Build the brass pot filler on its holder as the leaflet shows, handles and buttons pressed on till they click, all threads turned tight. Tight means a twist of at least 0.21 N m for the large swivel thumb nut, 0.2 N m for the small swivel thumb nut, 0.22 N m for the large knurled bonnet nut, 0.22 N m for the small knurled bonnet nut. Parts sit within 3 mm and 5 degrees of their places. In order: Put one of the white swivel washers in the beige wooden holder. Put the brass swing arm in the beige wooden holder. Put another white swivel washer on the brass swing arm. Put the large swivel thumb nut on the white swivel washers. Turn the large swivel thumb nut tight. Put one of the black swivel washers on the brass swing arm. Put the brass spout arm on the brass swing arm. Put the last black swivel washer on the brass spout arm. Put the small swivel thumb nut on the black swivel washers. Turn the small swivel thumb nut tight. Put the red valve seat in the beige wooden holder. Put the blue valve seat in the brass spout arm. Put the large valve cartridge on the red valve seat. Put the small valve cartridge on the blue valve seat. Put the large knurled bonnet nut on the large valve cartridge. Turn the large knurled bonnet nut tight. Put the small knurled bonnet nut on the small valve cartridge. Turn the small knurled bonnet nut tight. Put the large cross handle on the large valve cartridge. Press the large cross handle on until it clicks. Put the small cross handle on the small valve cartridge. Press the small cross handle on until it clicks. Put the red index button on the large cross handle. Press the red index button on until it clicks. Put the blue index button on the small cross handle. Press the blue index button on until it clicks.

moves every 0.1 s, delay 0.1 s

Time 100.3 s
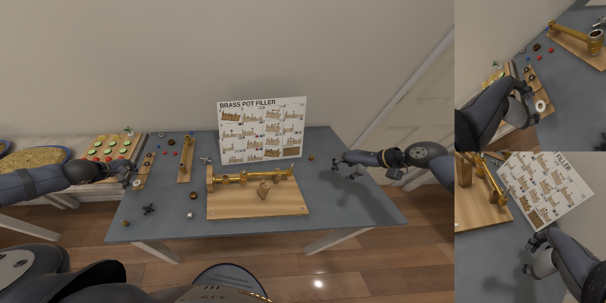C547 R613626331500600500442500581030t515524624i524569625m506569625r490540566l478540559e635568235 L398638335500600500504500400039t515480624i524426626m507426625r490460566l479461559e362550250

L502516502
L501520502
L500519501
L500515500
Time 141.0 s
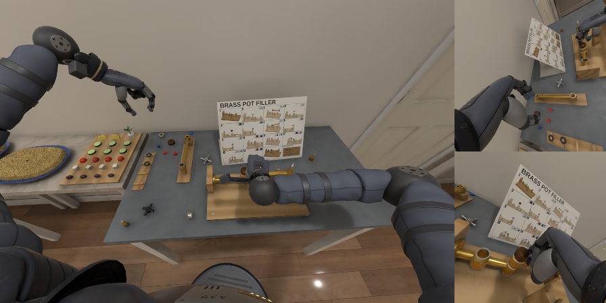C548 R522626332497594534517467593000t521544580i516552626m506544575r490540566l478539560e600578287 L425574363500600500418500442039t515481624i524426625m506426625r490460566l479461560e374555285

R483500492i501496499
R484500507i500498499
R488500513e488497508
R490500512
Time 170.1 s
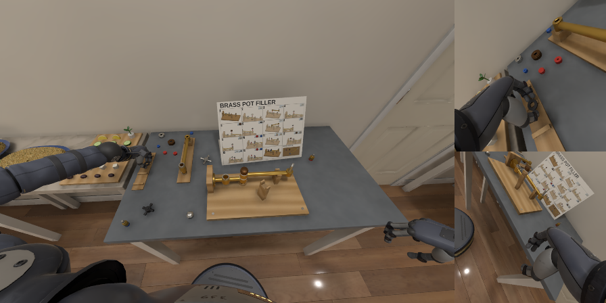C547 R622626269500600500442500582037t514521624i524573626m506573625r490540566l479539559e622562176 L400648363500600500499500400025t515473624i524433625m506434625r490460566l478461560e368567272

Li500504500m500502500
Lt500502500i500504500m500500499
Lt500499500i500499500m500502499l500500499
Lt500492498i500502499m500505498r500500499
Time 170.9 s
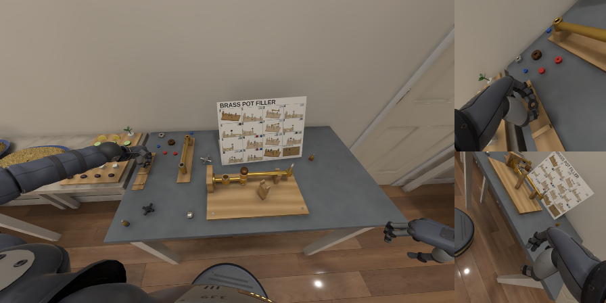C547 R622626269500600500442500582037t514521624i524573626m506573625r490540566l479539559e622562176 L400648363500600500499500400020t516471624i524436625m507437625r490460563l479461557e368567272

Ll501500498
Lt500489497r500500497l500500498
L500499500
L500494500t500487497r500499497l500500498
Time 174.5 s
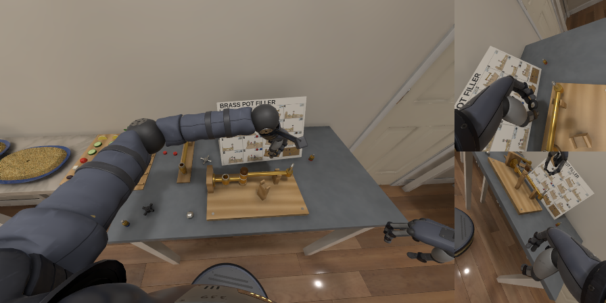C547 R622626269500600500442500582037t514521624i524573626m506573625r490540566l479539559e622562176 L549608341499600500425500433019t515471624i523437625m506438625r490457556l478458551e453570322

L534512492500505499500
L522512495501504499500
L512511497
L505507498
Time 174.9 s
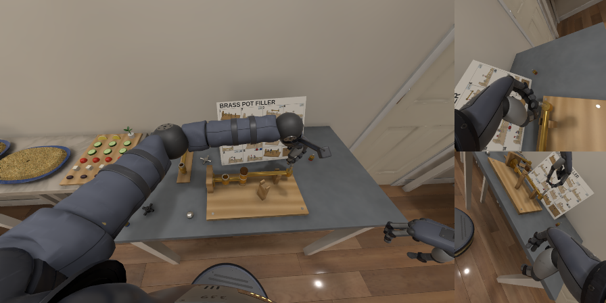C547 R622626269500600500442500582037t514521624i524573626m506573625r490540566l479539559e622562176 L563613338500600501421500439019t515472624i523437625m506438625r490457556l478458551e463572319

L501502499500500500500t499484495
L500500500
hold
hold
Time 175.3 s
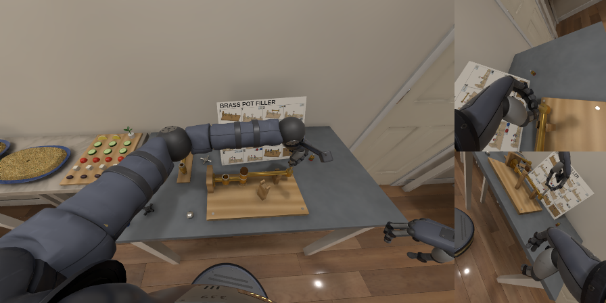C547 R622626269500600500442500582037t514521624i524573626m506573625r490540566l479539559e622562176 L564615337500600501421500439019t515472624i523437625m506438625r490457556l478458551e463573319

hold
hold
L500502500
L500504501
L500508500
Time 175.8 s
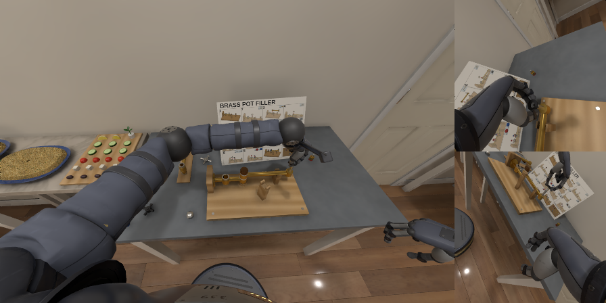C547 R622626269500600501442500582037t514521624i524573626m506573625r490540566l479539559e622562176 L564615337500600501421500439019t514472624i523437625m506438625r490457556l478458551e463573319

L500511500
L500512500e499504499
L500512500e499504499
L500512500e499505499
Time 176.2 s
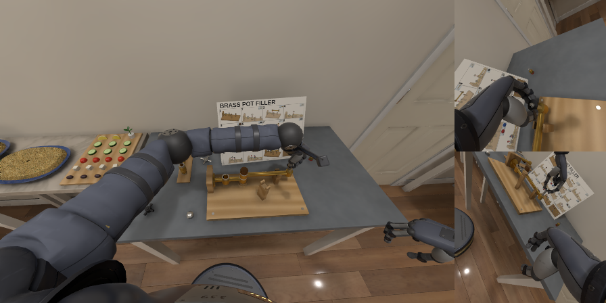C547 R622626269500600501442500582037t514521624i524573626m506573625r490540566l479539559e622562176 L564620337500600501421500439019t514472624i523437625m506438625r490457556l478458551e463575318

L500512500e499507498
L499512500e499507498
L499512500t501484495e499504499
L500511500
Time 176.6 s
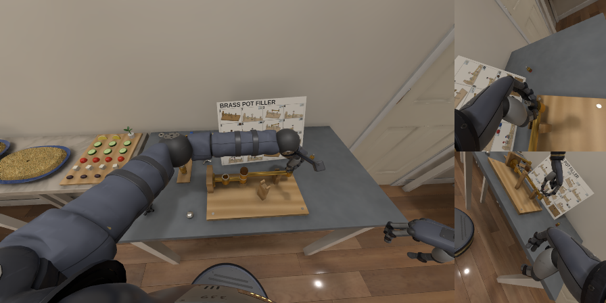C547 R622626269500600500442500582037t514521624i524573626m506573625r490540566l479539559e622562176 L564626337500600501421500439019t515471624i523437625m506438625r490457556l478458551e463578318

L500508500t501488497i499505499m500507497
Lt500496499i500502499m500502499
Lt500501500i500499500m500499500
L499501500t500502500i500498500m500498500
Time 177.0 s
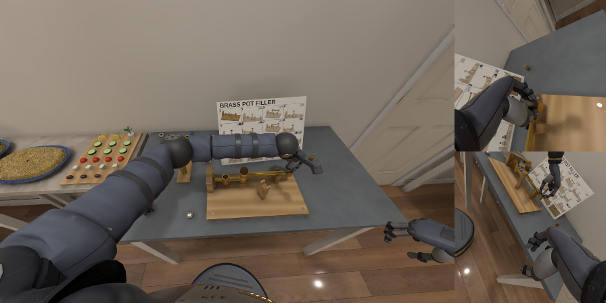C547 R622626269500600500442500582037t514521624i524573626m506573625r490540566l479539559e622562176 L564628337500600501421500439021t515473624i524436625m506437625r490457556l478458551e463578318

Lt500503500i500497500m500497500
Lt500504500i500496500m500496500
L500500500t500504500i500495500m500493500r500502503l501502502
Lt500502500m500495500r500503504l500501503
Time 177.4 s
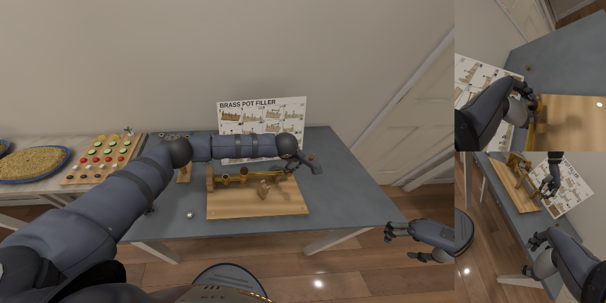C547 R622626269500600500442500582037t514521624i524573626m506573625r490540566l479539559e622562175 L564628337500600501421500439030t515477624i524432625m506432625r490458557l478459551e463579318

Lr500501505l501502506
Lr500501503l500501504
Lr500500502
Lr500500502l500500502
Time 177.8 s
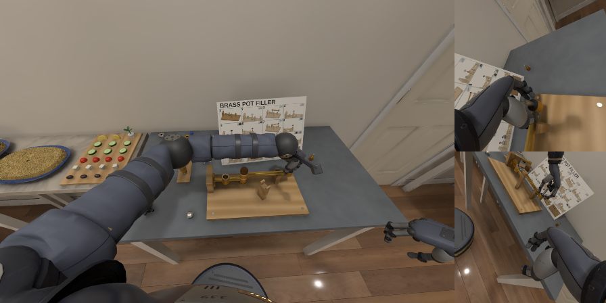C547 R622626269500600500442500582037t514521624i524573626m506573625r490540566l479539559e622562175 L564628337500600501421500439033t515477624i524430625m506429625r490459563l478461557e463579318

Lr500500502
Lr500500502
Lr500500502l501500502
R500500501 L500498500i500499500r500500503
R501500508 L500490500t501495500i500501500m500502500r500500501l501500501
R503499516 L500479500t501500500i500499500m501500500r500500501
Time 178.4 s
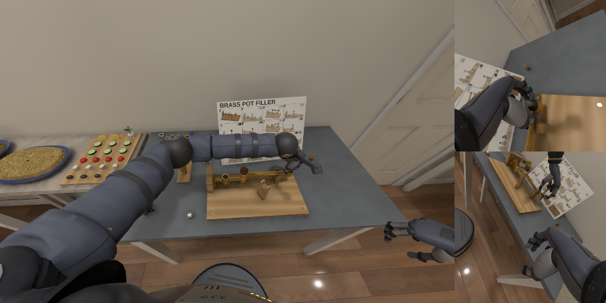C547 R622626270500600501442500582037t514521624i524573626m506573625r490540566l479539559e623562177 L564626337500600501421500439032t515476624i524429625m506429625r490460566l479461559e464578318

R505500525 L500470500t501496500i500502500m500502500
R505500531 L499467500t500502500i500500501m500499500
R504500531 L497473501500496500500
R503500527 L494482503500492500500m500499500
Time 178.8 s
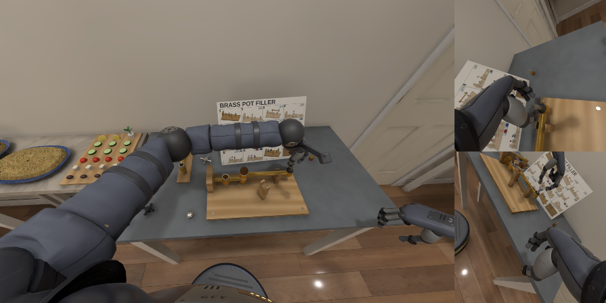C547 R625626282500600500442500582037t514521624i524573626m506573625r490540566l479539559e630560188 L563614337500600501422500437031t515476624i524430626m506430625r490460566l479461559e463572319

R502500519 L491485504500488500500i500500499
R502500512 L489485504499484500500
R501500506500500500500 L488483504500482500500e499489502
L487482505500482500500e500488502
